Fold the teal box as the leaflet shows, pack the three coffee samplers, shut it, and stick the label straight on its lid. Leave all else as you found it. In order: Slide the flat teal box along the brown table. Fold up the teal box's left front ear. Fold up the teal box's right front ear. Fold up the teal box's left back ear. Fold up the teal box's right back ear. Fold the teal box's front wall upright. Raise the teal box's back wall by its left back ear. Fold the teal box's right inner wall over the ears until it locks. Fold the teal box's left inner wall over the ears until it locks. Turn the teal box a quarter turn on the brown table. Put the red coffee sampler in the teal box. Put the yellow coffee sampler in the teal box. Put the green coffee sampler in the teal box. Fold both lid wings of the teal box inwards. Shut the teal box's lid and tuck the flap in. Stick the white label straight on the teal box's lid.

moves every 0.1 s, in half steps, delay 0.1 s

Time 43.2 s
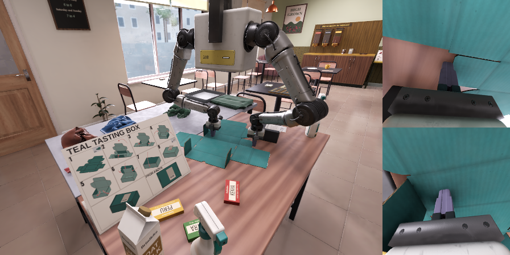C526 R538652530500600500588500452000e466584562 L601653496501600500412501548000e626570428

L492478503
L487464507
L483456509
L477450512
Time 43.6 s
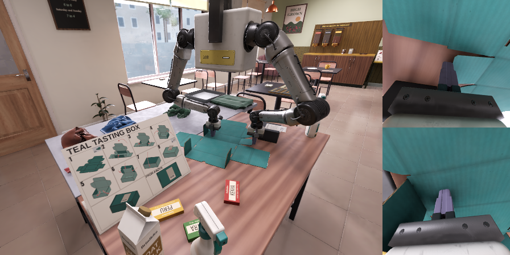C526 R538652530500600500588500452000e466584562 L600648497501600499412501548000e627569428

L471450516
L464456519
L458464523
L450476526
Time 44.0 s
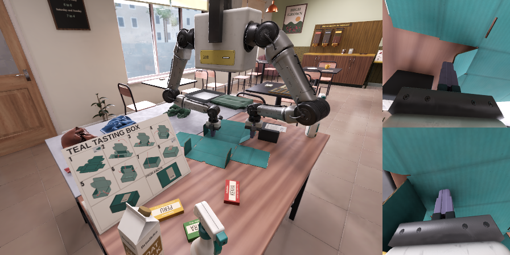C526 R538652530500600500588500452000e466584562 L595637500501600499412501548000e626570428

L442488532e456532521
L431504535504500506500
L431518537505500508500
L442526532505500508500
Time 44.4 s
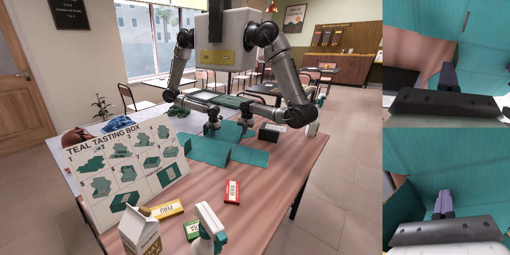C526 R538652530500600500588500452000e466584562 L584636505499600501412498548000e620575431

L448538530505500508500
L456552525505500508500
L466554520505500508500
L479548511
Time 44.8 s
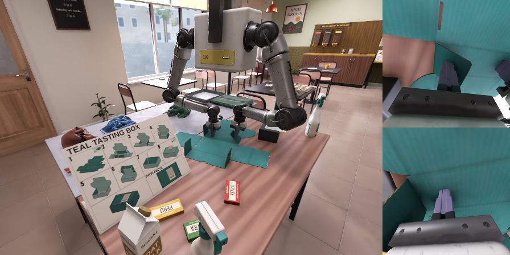C526 R538652530500600500588500452000e466584562 L574644511493600504413492548000e612580437

L490536505
L498522500
L500512500
L502506498
